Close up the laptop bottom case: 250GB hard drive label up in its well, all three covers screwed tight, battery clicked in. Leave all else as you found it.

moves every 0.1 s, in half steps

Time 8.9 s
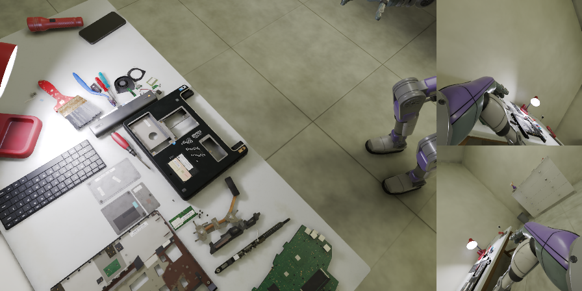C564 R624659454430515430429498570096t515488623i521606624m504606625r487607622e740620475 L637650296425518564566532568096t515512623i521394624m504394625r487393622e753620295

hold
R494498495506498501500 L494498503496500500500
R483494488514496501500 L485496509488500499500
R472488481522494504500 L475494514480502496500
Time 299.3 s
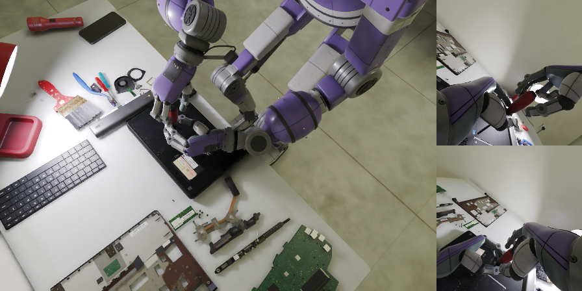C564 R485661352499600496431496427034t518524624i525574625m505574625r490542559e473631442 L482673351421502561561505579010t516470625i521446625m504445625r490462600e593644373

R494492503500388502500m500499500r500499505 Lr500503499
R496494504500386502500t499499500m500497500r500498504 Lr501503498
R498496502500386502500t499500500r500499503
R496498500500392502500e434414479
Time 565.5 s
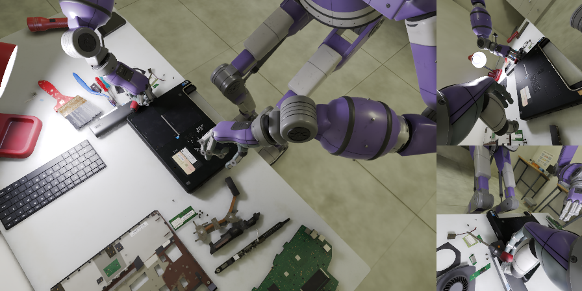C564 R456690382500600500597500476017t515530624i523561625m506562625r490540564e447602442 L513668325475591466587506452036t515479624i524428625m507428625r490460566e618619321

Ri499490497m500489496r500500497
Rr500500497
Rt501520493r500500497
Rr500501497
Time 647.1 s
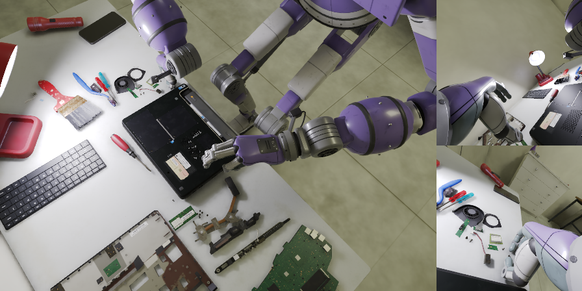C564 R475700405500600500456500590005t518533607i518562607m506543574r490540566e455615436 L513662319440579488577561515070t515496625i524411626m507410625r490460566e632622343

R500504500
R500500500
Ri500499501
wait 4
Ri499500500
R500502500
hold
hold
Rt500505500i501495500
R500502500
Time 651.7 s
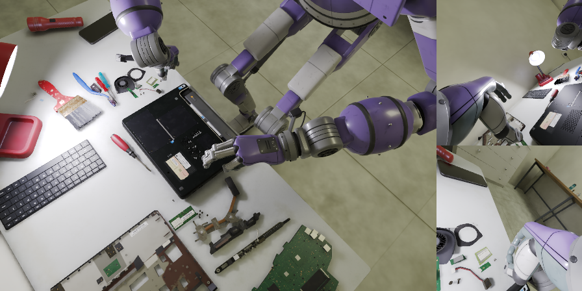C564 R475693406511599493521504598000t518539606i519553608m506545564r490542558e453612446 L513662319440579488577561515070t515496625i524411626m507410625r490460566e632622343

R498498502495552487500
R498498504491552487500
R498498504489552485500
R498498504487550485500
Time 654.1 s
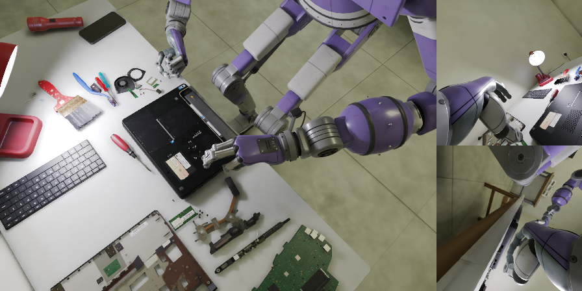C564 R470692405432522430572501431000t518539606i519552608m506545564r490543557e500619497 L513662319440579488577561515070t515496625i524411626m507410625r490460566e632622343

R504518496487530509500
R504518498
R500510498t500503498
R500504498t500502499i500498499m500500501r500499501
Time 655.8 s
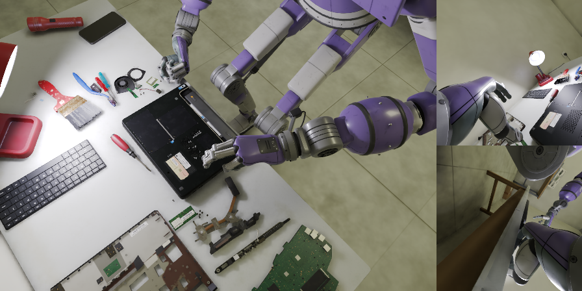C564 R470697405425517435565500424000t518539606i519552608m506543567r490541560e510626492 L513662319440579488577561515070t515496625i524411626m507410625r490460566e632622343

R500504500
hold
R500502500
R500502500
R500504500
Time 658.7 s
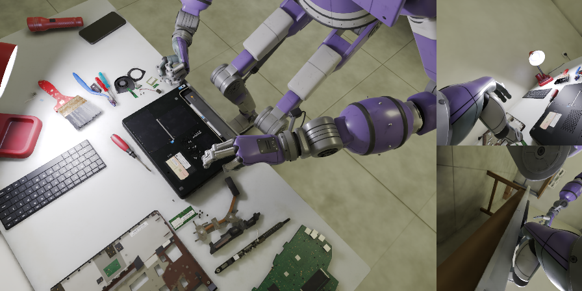C564 R470697405425517435565500424005t517532607i518562608m507544574r490540566e510626492 L513662319440579488577561515070t515496625i524411626m507410625r490460566e632622343

R500496500
R500492500
R500486500
R502482500
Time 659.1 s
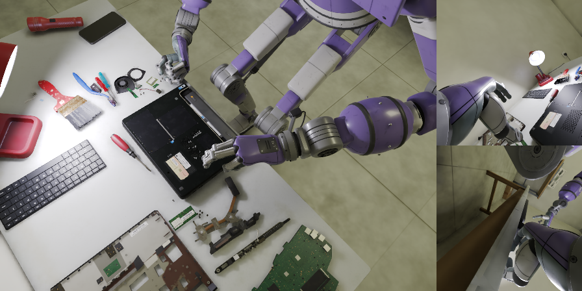C564 R470695405426517435566500424005t517532607i518562608m507544574r490540566e510625493 L513662319440579488577561515070t515496625i524411626m507410625r490460566e632622343

R506478505
R507474507
R511474511
R511478511500500500500
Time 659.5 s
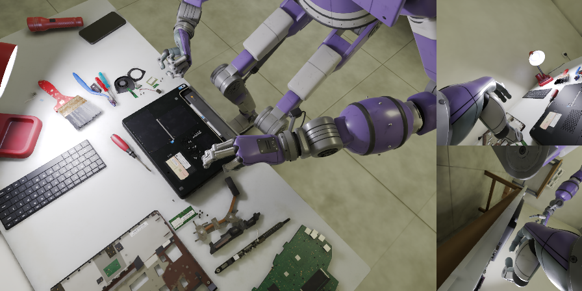C564 R472690407425517436565500424005t517532607i518562608m507544574r490540566e511621497 L513662319440579488577561515070t515496625i524411626m507410625r490460566e632622343

R509486507
hold
hold
hold
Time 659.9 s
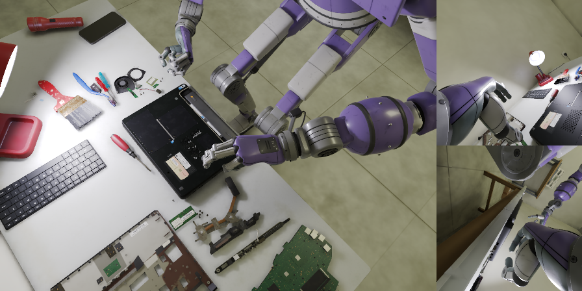C564 R472689408426517436565500424005t517532607i518562608m507544574r490540566e512620498 L513662319440579488577561515070t515496625i524411626m507410625r490460566e632622343

R500476498500500498500t500494501i499506500
R498450496501502494500t500489500i499511500
R497438492504504484500t498485501i498515500
R495438485507508475500t497484508i498517509
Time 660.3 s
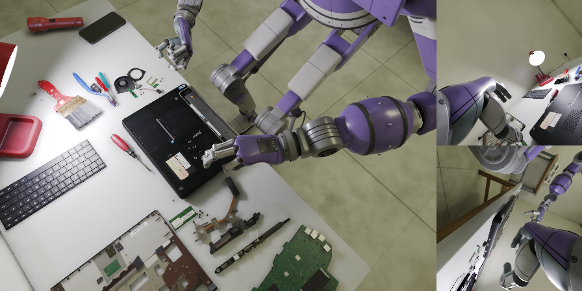C564 R472680407426522437564498423021t517522607i517573608m507544574r490540566e511614503 L513662319440579488577561515070t515496625i524411626m507410625r490460566e632622343

R494442481509510469500t497488508
R494446479509510467500t498493505
R494450481507508467500t500497502i500501501
R496452481507508469500t500499501
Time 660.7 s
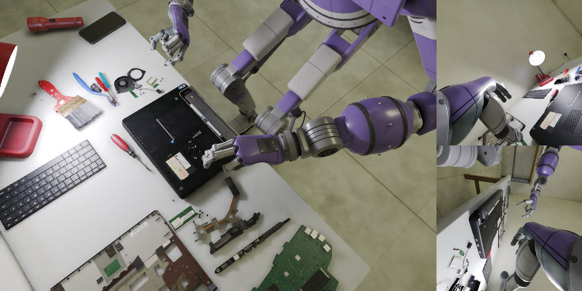C564 R471670403430544444557488419039t514510615i515585617m507544574r490540566e507607507 L513662319440579488577561515070t515496625i524411626m507410625r490460566e632622343

R498460484507508475500t501499501
R497466486504506478500
R497482494503504488500
R498492498500502496500
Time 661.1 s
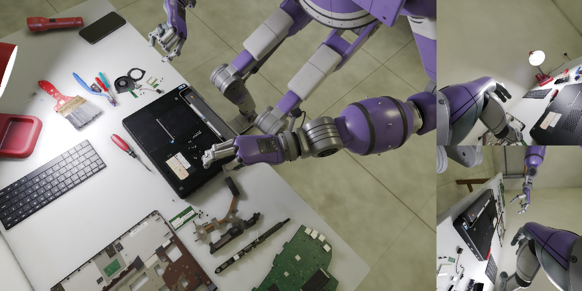C564 R471663401435556449551483416040t515509616i515584617m507544574r490540566e505604508 L513662319440579488577561515070t515496625i524411626m507410625r490460566e632622343

hold
hold
R500500500500500500500
hold
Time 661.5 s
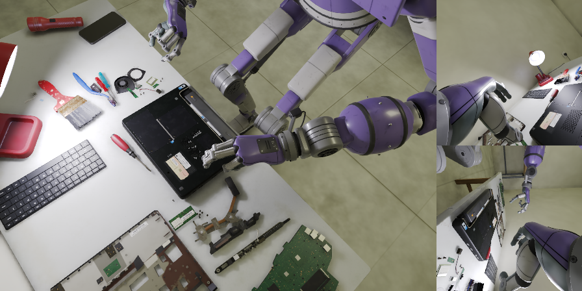C564 R471663400435557449551483416040t515509616i515584617m507544574r490540566e505604508 L513662319440579488577561515070t515496625i524411626m507410625r490460566e632622343

hold
hold
hold
hold
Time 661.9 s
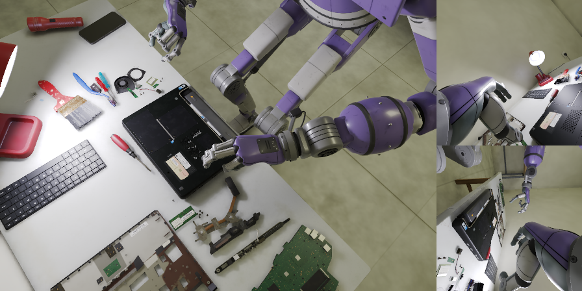C564 R471663400435557449551483416040t515509616i515584617m507544574r490540566e505604508 L513662319440579488577561515070t515496625i524411626m507410625r490460566e632622343

done
